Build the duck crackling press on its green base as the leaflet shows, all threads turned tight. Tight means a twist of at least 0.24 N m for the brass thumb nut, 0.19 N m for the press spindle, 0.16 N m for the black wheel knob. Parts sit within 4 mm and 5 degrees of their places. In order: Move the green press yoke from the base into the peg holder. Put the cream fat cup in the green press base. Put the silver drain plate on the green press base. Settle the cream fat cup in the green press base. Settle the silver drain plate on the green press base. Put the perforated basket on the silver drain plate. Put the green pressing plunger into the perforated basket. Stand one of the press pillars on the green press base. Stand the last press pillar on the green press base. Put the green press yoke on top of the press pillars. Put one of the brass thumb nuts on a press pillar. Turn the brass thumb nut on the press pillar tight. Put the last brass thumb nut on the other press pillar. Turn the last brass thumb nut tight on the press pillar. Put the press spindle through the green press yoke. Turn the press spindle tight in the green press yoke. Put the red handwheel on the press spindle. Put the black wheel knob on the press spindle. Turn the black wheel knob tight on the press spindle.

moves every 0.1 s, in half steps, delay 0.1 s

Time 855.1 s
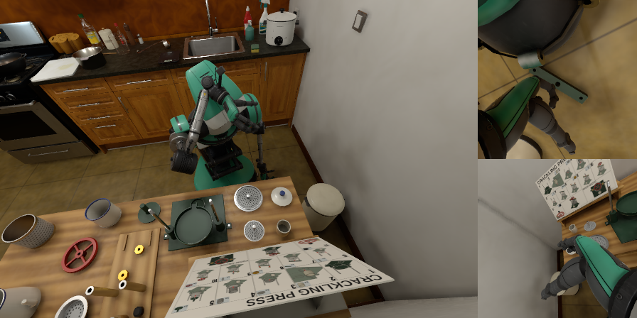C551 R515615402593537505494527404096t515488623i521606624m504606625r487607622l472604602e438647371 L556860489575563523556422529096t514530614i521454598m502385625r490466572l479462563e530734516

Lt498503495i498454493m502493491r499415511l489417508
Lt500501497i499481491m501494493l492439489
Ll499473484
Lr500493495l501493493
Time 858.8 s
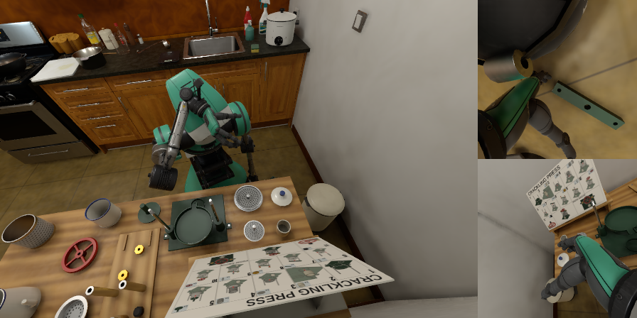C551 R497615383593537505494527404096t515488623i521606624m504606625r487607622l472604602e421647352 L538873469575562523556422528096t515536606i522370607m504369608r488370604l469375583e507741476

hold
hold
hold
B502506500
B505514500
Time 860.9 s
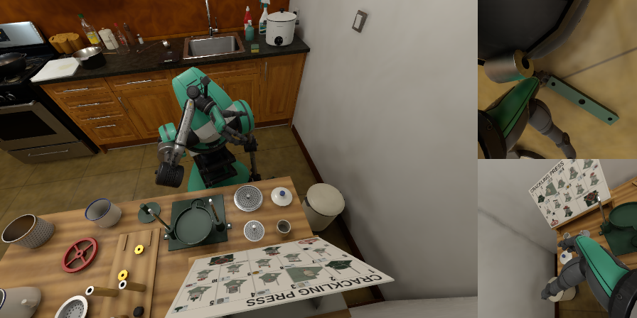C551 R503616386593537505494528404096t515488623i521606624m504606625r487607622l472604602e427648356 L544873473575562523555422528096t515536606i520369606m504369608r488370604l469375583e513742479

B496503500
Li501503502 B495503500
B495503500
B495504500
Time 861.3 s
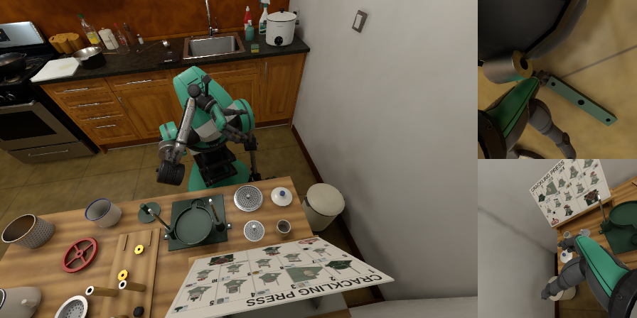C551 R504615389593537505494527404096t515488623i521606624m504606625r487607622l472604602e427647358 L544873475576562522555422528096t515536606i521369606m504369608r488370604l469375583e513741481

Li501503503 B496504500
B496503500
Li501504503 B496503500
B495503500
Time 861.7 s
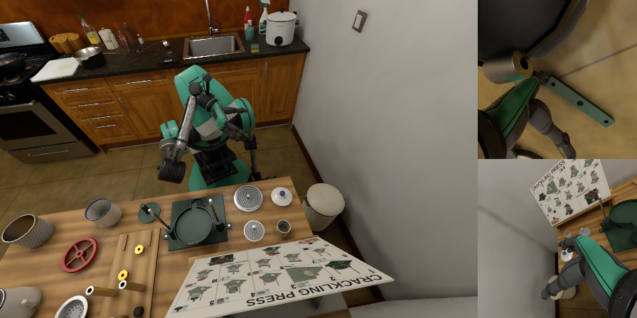C551 R504615391593537505494527404096t515488623i521606624m504606625r487607622l472604602e428647360 L544873477575562522555422528096t515536606i521370607m504369608r488370604l469375583e513741484

B495503500
B496503500
B496503500
B496503500
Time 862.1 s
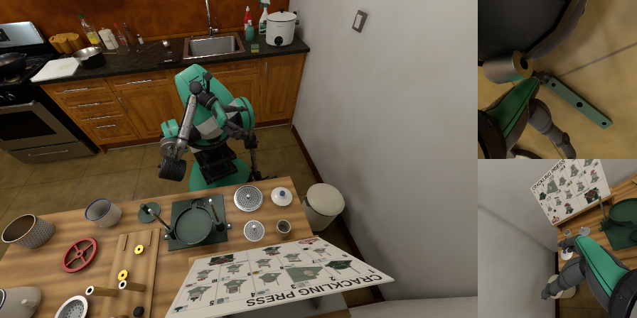C551 R504615394593537505494527404096t515488623i521606624m504606625r487607622l472604602e428647363 L545873480576562522555422528096t515536606i521371607m504369608r488370604l469375583e514741486

Li501502501 B497503500
B497503500
B497502500
B497502500
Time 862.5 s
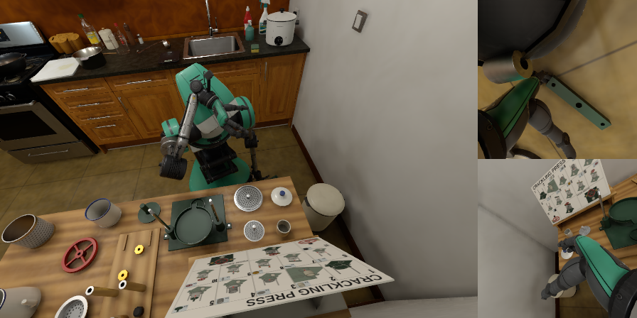C551 R505615395593537505494527404096t515488623i521606624m504606625r487607622l472604602e428647365 L545873482576562522555422528096t515536606i522371607m504369608r488370604l469375583e514741488

hold
Li500501501 B498501500
hold
B498501500
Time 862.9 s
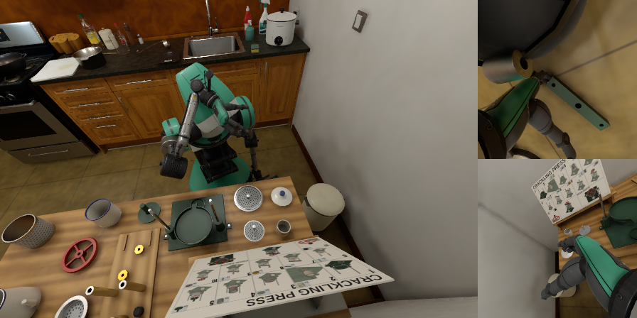C551 R505615396593537505494527404096t515488623i521606624m504606625r487607622l472604602e428647366 L546873483576562522555422528096t515536606i522371607m504369608r488370604l469375583e514741489

hold
hold
B499501500
B497502500
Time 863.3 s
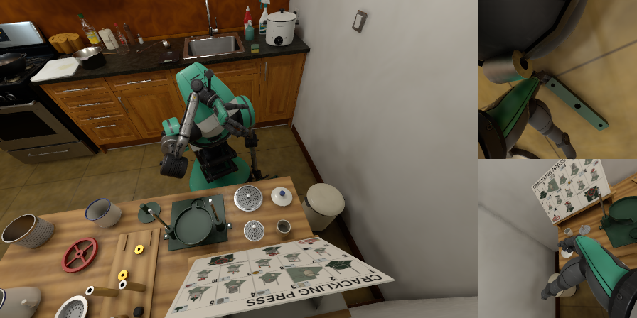C551 R505615397593537505494527404096t515488623i521606624m504606625r487607622l472604602e428647366 L546873483576562522555422528096t515536606i521371607m504369608r488370604l469375583e514741489

Li501501501 B496504500
B495504500
hold
B498501500
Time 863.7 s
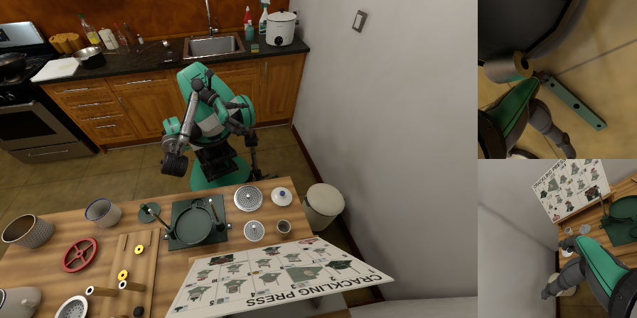C551 R506615399593537505494527404096t515488623i521606624m504606625r487607622l472604602e429647368 L546873485576562522555422528096t515536606i521370607m504369608r488370604l469375583e515741491

hold
B498503500
B497504500
B496506500
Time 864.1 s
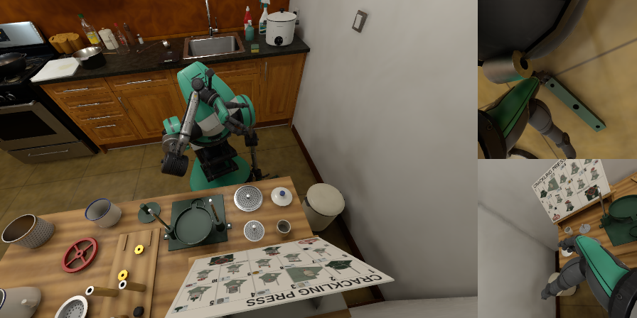C551 R506615399593537505494527404096t515488623i521606624m504606625r487607622l472604602e429647369 L546873486576561522555422528096t515536606i521370607m504369608r488370604l469375583e515741492

Li500503501 B496506501
Li500503502 B495507500
B494507500
B494508500
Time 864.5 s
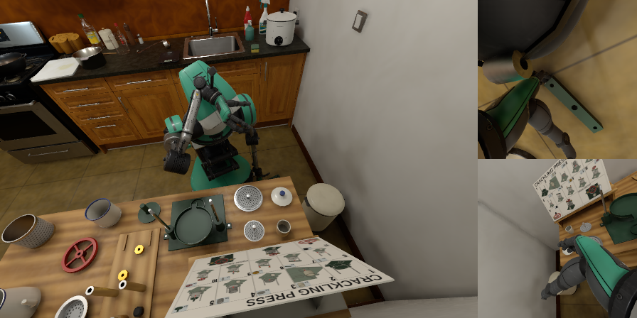C551 R507615402593537505494527404096t515488623i521606624m504606625r487607622l472604602e431647372 L548873489575562522555422528096t515536606i521370606m504369608r488370604l469375583e517741495

B494509500
Li500503502 B494509500
B494509500
B494508500
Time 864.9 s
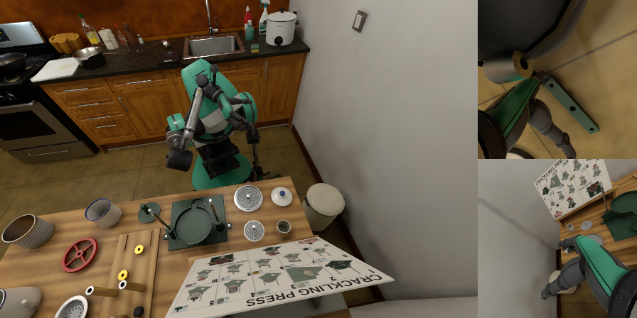C551 R509615406593537505494527404096t515488623i521606624m504606625r487607622l472604602e433647376 L550873493576562522555422528096t515536606i521370607m504369608r488370604l469375583e519741499

Lm500501500 B494507500
B495506501
B496506500
Lm500501501 B497505500
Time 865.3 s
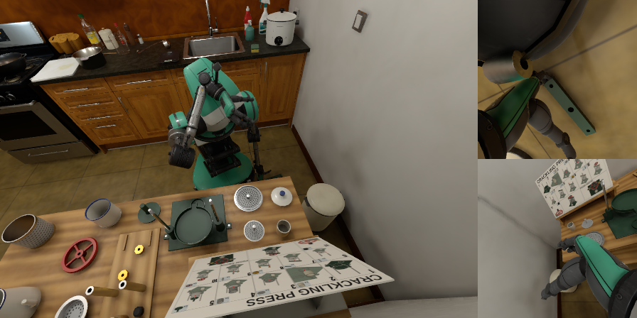C551 R511615410593537505494527404096t515488623i521606624m504606625r487607622l472604602e435647379 L551873496576562522555422528096t515536606i521371607m504369608r488370604l469375583e520741502

B498503500
Lm500502501 B498502500
hold
B498502500
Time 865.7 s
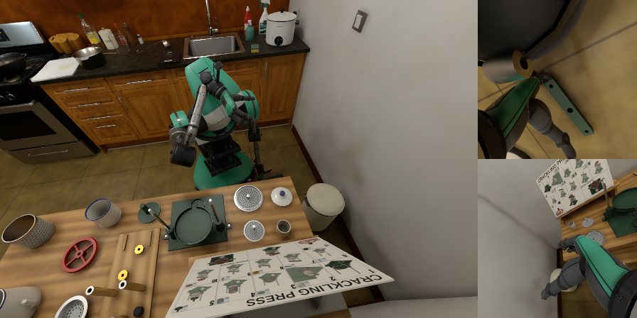C551 R512615411593537505494527404096t515488623i521606624m504606625r487607622l472604602e436647381 L552873498576562522555422528096t515536606i521371608m504369608r488370604l469375583e521741504

Li501501500m500501501 B497504500
B496506500
Li501500500
hold
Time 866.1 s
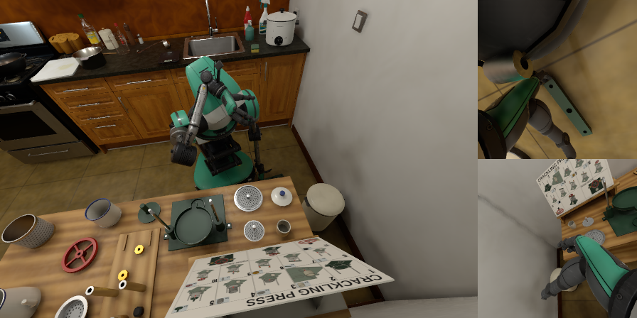C551 R513615413593537505494527404096t515488623i521606624m504606625r487607622l472604602e436647382 L553873499576562522555422528096t515536606i522372607m504369608r488370604l469375583e522741506

Li500499500
Li499499500
Lm501502501
hold
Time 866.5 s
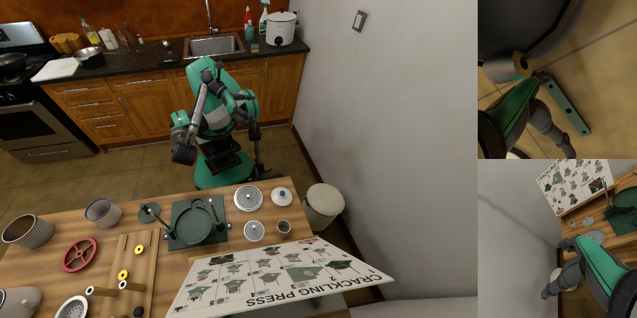C551 R513615413593537505494527404096t515488623i521606624m504606625r487607622l472604602e437647383 L553873500576562522555422528096t515536606i522370607m504369608r488370604l469375583e522741506

hold
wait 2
B500502500
B500504500
B500506500
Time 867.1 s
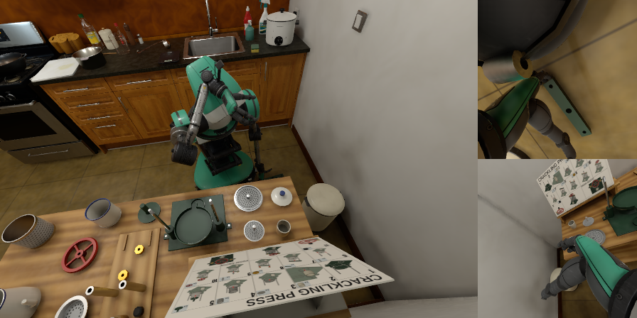C551 R513615413593537505494527404096t515488623i521606624m504606625r487607622l472604602e437647383 L554873500576562522555422528096t515536606i521370607m504369608r488370604l469375583e523741506

B501507500
B501508500
B500509500
B500510500
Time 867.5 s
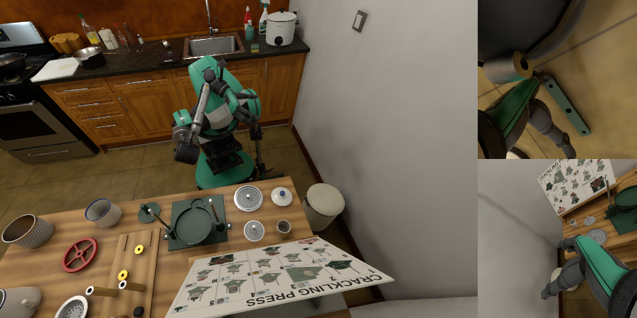C551 R516615414593537505494527404096t515488623i521606624m504606625r487607622l472604602e439647384 L556873501575562522556422528096t515536606i521370607m504369608r488370604l469375583e525741507

Lm500503502 B501510500
B501511500
B500511500
B500510500
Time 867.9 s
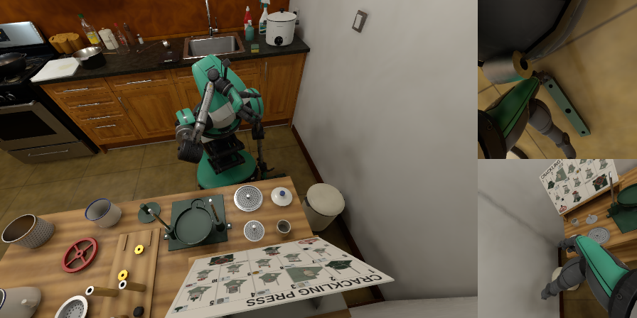C551 R520615416593537505494527404096t515488623i521606624m504606625r487607622l472604602e443647385 L560873503575562522556422528096t515536606i521370607m504369607r488370604l469375583e529741509

B501509500
Lm499504503 B501509500
B500508500
B500506500
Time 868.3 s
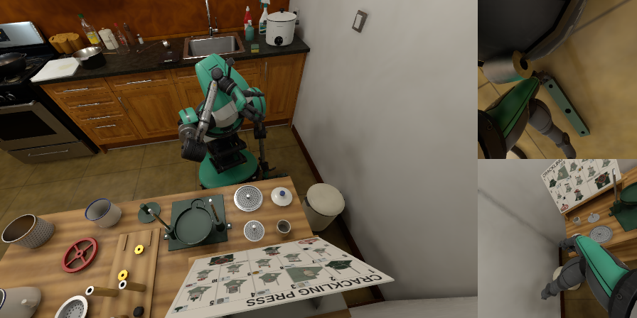C551 R523615417593537505494527404096t515488623i521606624m504606625r487607622l472604602e447647387 L564873504575562522556422528096t515536606i521370607m504369608r488370604l469375583e533741510

B500504500
B500503500
hold
Lm501502501 B500501500
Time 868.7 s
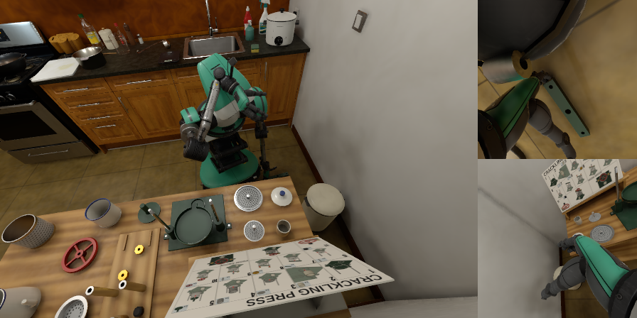C551 R525615418593537505494527404096t515488623i521606624m504606625r487607622l472604602e449647388 L566873505575562522556422528096t515536606i521370607m503370609r488370604l469375583e535741511

B500502500
Lm501502500 B501504500
Lm500502500 B501506500
B500507500
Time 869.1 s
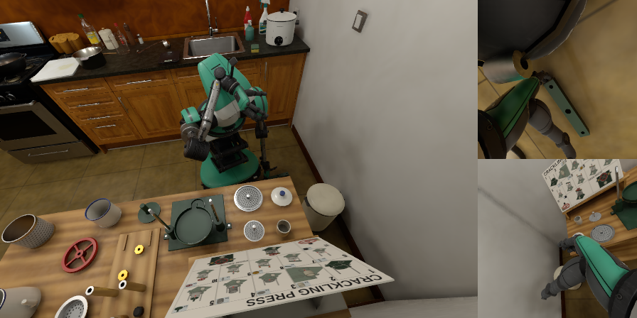C551 R526615419593537505494527404096t515488623i521606624m504606625r487607622l472604602e450647388 L567873505576561522555422528096t515536606i521370607m504370609r488370604l469375583e536741511

B500508500
B501509500
B501510500
B500511500
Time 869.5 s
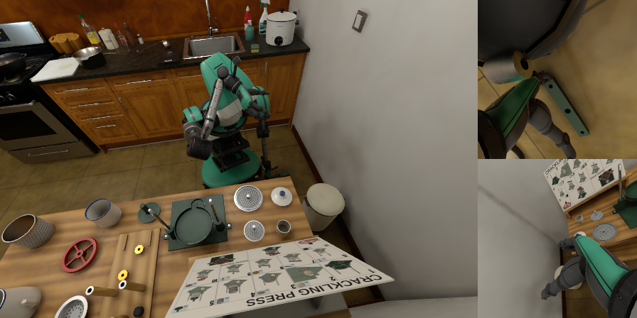C551 R529615420593537505494527404096t515488623i521606624m504606625r487607622l472604602e453647389 L570873507576562522555422528096t515536606i521370607m504369608r488370604l469375583e539741513

B500511500
B501510500
Lm500503502 B501510500
B500509500
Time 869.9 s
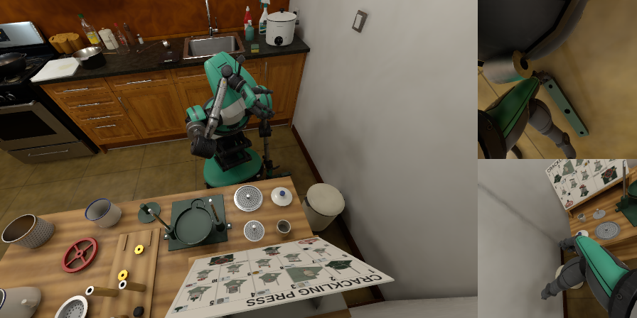C551 R533615422593537505494527404096t515488623i521606624m504606625r487607622l472604602e457647391 L574873508575562522556422528096t515536606i521370607m504369607r488370604l469375583e543741514

B500509500
B500507500
Lm500503502 B501506500
B500504500
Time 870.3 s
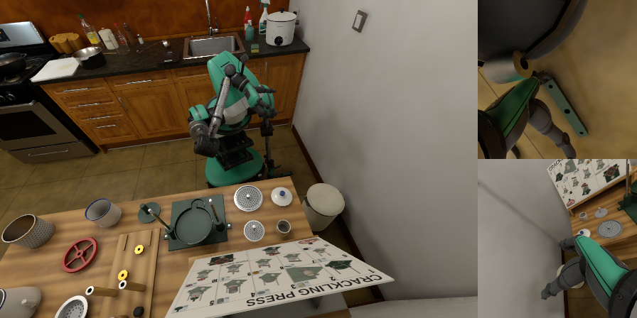C551 R537615423593537505494527404096t515488623i521606624m504606625r487607622l472604602e460647393 L577873510575562522556422528096t515536606i521370607m504369608r488370604l469375583e546741516

B500503500
hold
B500501500
B500502500
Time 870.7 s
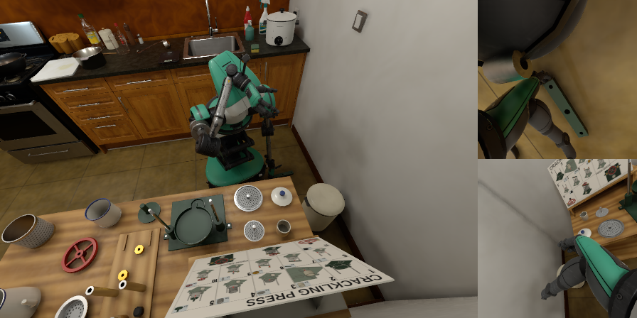C551 R538615424593537505494527404096t515488623i521606624m504606625r487607622l472604602e461647393 L578873510576562522556422528096t515536606i521370607m504370608r488370604l469375583e547741516

B501504500
B501506500
B500508500
B500509500
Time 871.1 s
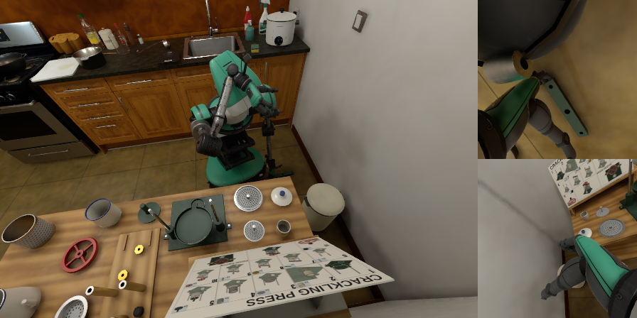C551 R539615424593537505494527404096t515488623i521606624m504606625r487607622l472604602e463647394 L580873511576562522555422528096t515536606i521370607m504370608r488370604l469375583e549741517

B500509500
B501510500
B501510500
B501511500
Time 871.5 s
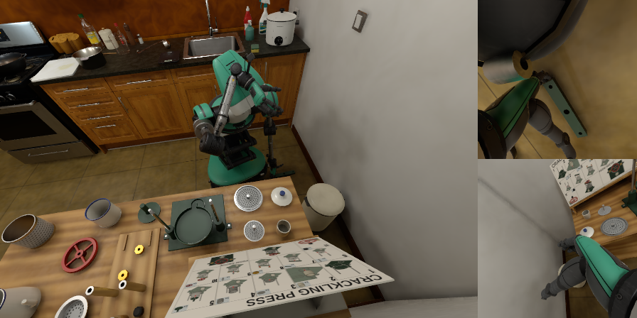C551 R543615426593537505494527404096t515488623i521606624m504606625r487607622l472604602e466647395 L583873512575562522556422528096t515536606i521370607m504370608r488370604l469375583e552741519

B500511500
B500510500
B500509500
B501508500
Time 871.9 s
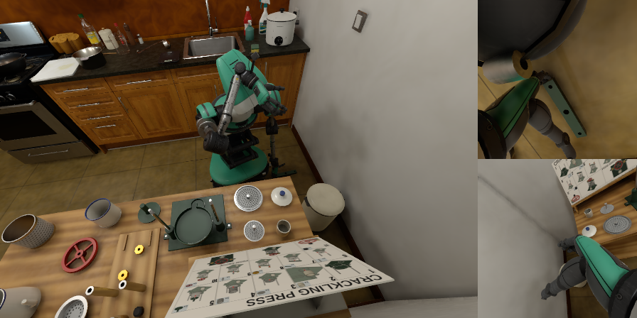C551 R547615428593537505494527404096t515488623i521606624m504606625r487607622l472604602e470647397 L587873514575562522556422528096t515536606i521370607m504369608r488370604l469375583e556741520

B501508500
B500506501
B500504500
B500502500
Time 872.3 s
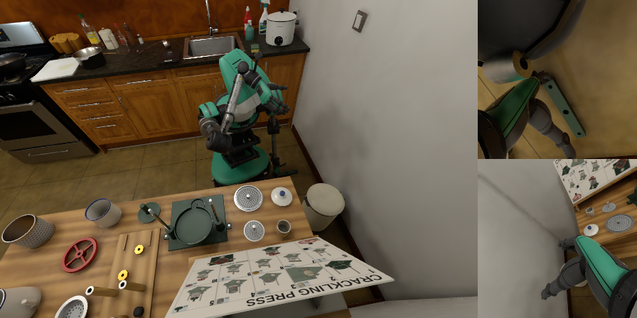C551 R550616429593537505494527404096t515488623i521606624m504606625r487607622l472604602e473647398 L590873515575562522556422528096t515536606i521370607m504370608r488370604l469375583e559741522

B500502500
Lm499502501 B500503500
B500504500
hold
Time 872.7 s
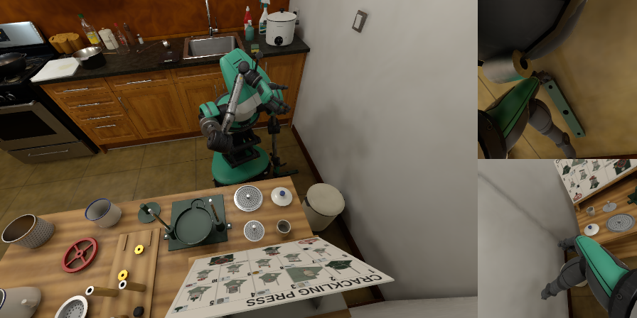C551 R551615429593537505495527404096t515488623i521606624m504606625r487607622l472604602e474647398 L591873516576562522555422528096t515536606i521370607m504370608r488370604l469375583e560741522

hold
hold
Lm500502501
hold
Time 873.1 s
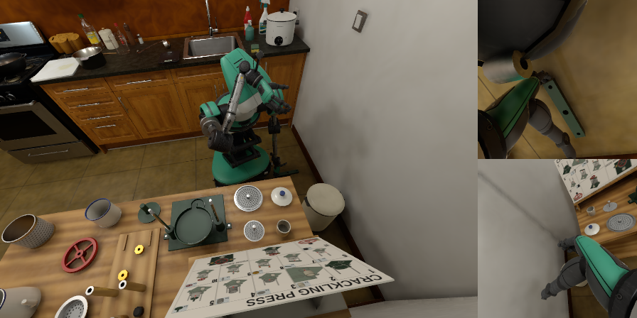C551 R551615430593537505495527404096t515488623i521606624m504606625r487607622l472604602e475647399 L592873516576562522555422528096t515536606i521370607m503370608r488370604l469375583e560741522

Lm501502501
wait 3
B500501500
B501503500
B501505500
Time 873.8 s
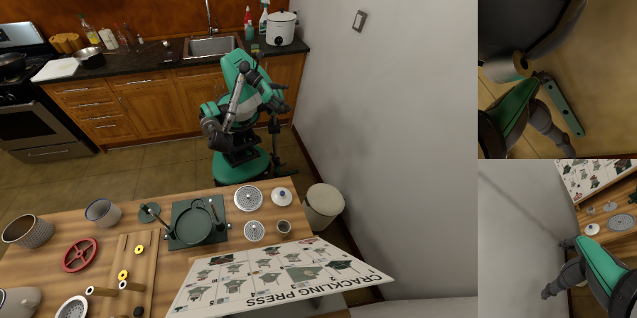C551 R551615430593537505495527404096t515488623i521606624m504606625r487607622l472604602e475647399 L592873516576561522555422528096t515536606i521370607m504370608r488370604l469375583e561741522

L500500500 B501506500
Lm500502501 B501508500
B502509500
B502509500
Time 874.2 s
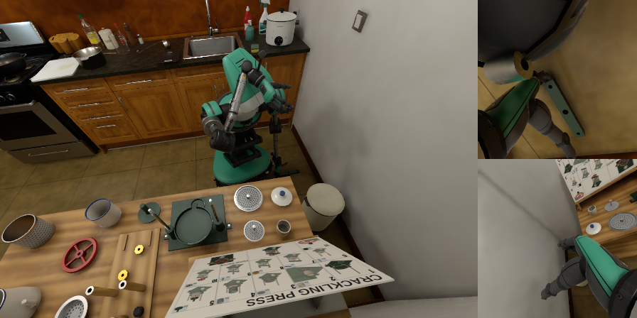C551 R554615430593537505495527404096t515488623i521606624m504606625r487607622l472604602e477647400 L594873517576562522555422528096t515536606i521370607m505369608r488370604l469375583e563742523

Lm499502502 B502510500
B502511500
Lm499503502 B502511500
B502510500
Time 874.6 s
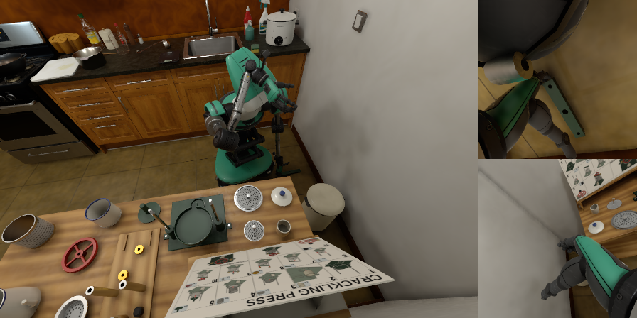C551 R558615432593537505495527404096t515488623i521606624m504606625r487607622l472604602e481647401 L598873518575562522556422528096t515536606i521370607m504368607r488370604l469375583e567741524

B502509500
Lm500504503 B502509500
B502508500
Lm500505503 B501507500
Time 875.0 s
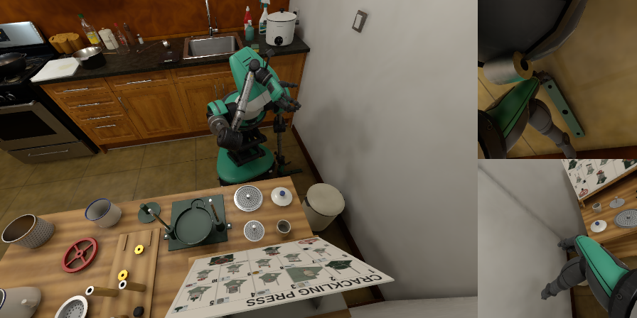C551 R562615432593537505495527404096t515488623i521606624m504606625r487607622l472604602e485647402 L602873519575562522556422528096t515536606i521370607m504369608r488370604l469375583e571742525

B501505500
hold
B501501500
Lm500503501
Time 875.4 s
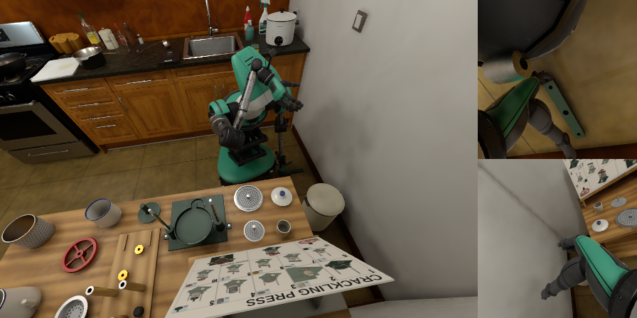C551 R564615433593537505494527404096t515488623i521606624m504606625r487607622l472604602e487647402 L604873519575562522556422528096t515536606i521370607m504370609r488370604l469375583e573741525

B500502500
Lm500502500 B500504500
B501506500
Lm500501500 B502506500
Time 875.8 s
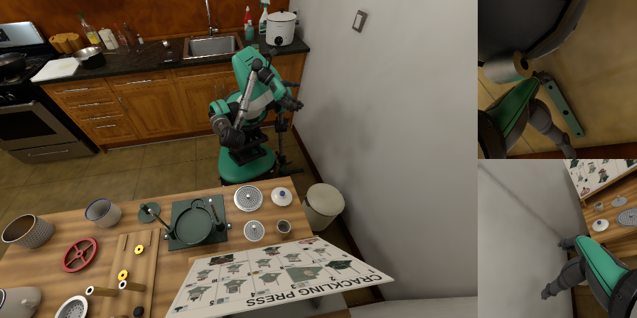C551 R565615433593537505495527404096t515488623i521606624m504606625r487607622l472604602e488647402 L605873520576561522555422528096t515536606i521370607m504371608r488370604l469375583e574742526

B502507500
Lm499502501 B502509500
Lm499502502 B502510500
B502510500
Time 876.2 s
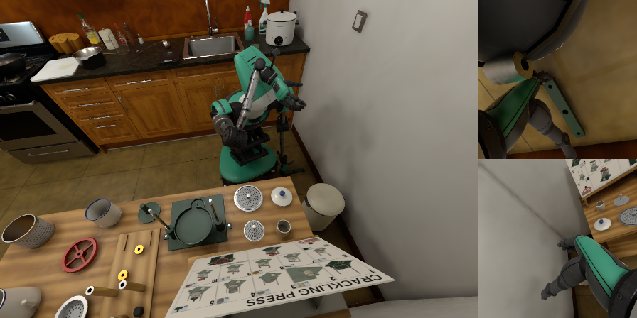C551 R568615434593537505495527404096t515488623i521606624m504606625r487607622l472604602e491647403 L609873520576562522556422528096t515536606i521370607m504369607r488370604l469375583e577742526

B502510500
B502510499
Lm500504503 B502510500
B502510500
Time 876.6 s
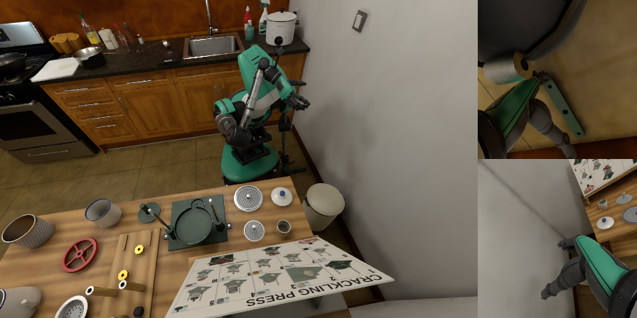C551 R572615435593537505494527404096t515488623i521606624m504606625r487607622l472604602e495647404 L612873521575562522556422528096t515536606i521370607m504368607r488370604l469375583e581741527

B501509500
Lm500505502 B501508500
B501507500
Lm500504502 B501505500
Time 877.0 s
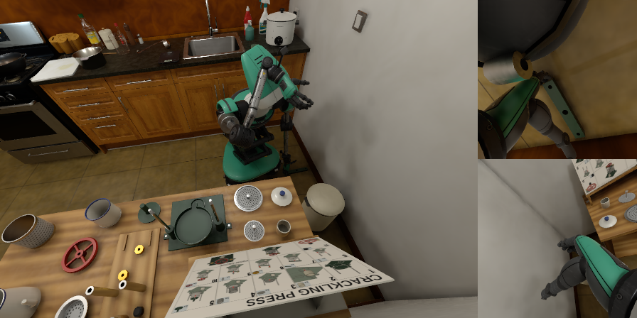C551 R576615436593537505494527404096t515488623i521606624m504606625r487607622l472604602e499647405 L616873523575562522556422528096t515536606i521370607m504370608r488370604l469375583e585742529

B501503500
hold
B500502500
Lm500502501 B501503500
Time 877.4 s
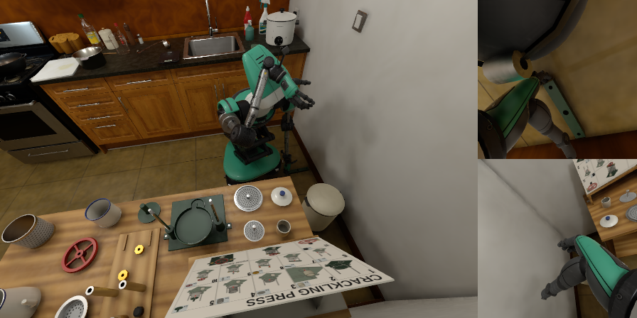C551 R577615436593537505494527404096t515488623i521606624m504606625r487607622l472604602e501647406 L617873523576562522555422528096t515536606i521370607m504371609r488370604l469375583e586741529

B501506500
B502507500
Lm500502501 B502509500
Lm500502501 B502509500
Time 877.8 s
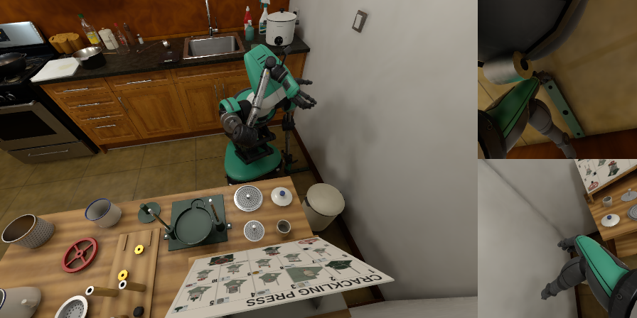C551 R580615437593537505494527404096t515488623i521606624m504606625r487607622l472604602e503648406 L620873523576562522556422528096t515536606i521370607m504370608r488370604l469375583e588742529

Lm500502501 B501508500
B501505500
hold
hold
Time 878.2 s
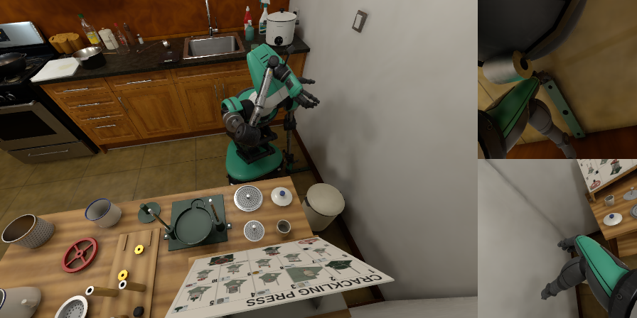C551 R583615438593537505494527404096t515488623i521606624m504606625r487607622l472604602e506647407 L623873524575562522556422528096t515536606i521370607m504370608r488370604l469375583e592741530

Lm500501501
hold
Lm499501501
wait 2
L503500499500502500500
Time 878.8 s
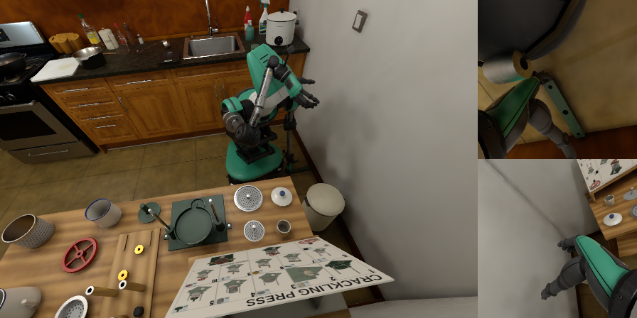C551 R582615438593537505494527404096t515488623i521606624m504606625r487607622l472604602e506647407 L623873524576562522556422528096t515536606i521370607m504369608r488370604l469375583e592741530

L504498500502506501500
L507498499504510500500m500502501
L511498500504512500500
L511498500504512500500
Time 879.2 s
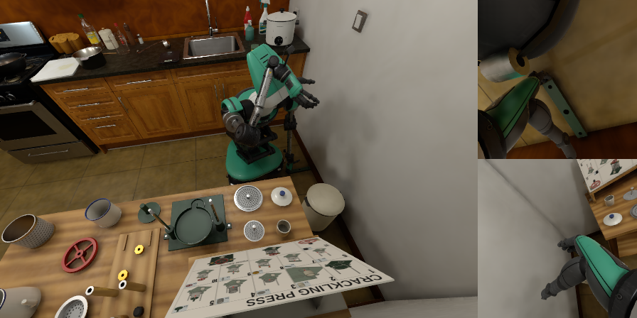C551 R582615438593537505494527404096t515488623i521606624m504606625r487607622l472604602e506647407 L624873524576562519557422524096t515536606i521370607m504369608r488370604l469375583e592741530

L513498501506512501500
L511498500506510501500
L513498501504510500500
L513498501504510500500
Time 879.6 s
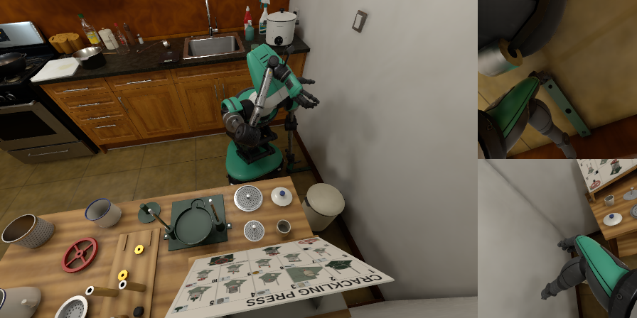C551 R582615438593537505494527404096t515488623i521606624m504606625r487607622l472604602e506647407 L626873523577562515560421516096t515536606i521370607m503369608r488370604l469375583e594741529

L513498499503508499500
L515498500503506499500i500501500
L517498501503504499500i500502501m501505503
L517498501503504497500
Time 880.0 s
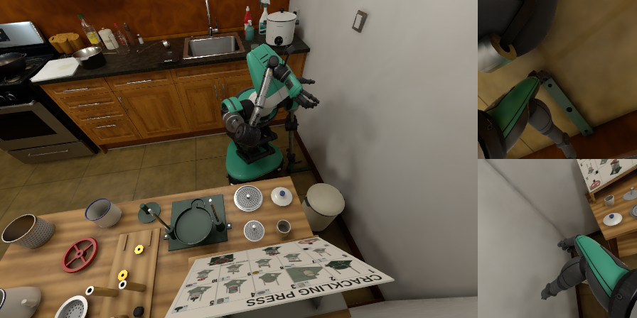C551 R582615438593537505494527404096t515488623i521606624m504606625r487607622l472604602e506647407 L627873523577563512562422512096t515536606i521368605m504367606r488369604l469375583e594741528

L517496501503504497500i500504502m501506504
L519496502i500505503m501507505
L518494504502502495500i500505504m501508505r500500501
Li500506505m501509506
